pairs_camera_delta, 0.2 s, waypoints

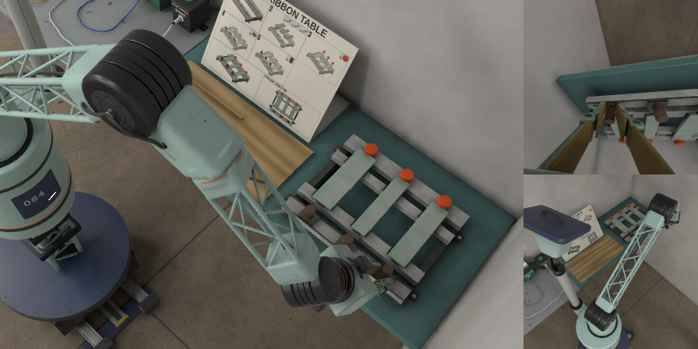R 266 233 1343, 52 12 84, -51 -76 42, 29. Base. Camera 1349, 5 -51 -86

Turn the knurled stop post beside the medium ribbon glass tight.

position x=+1 y=+3 z=-1 | base forward=+0 left=+0 turn_left=+0.0
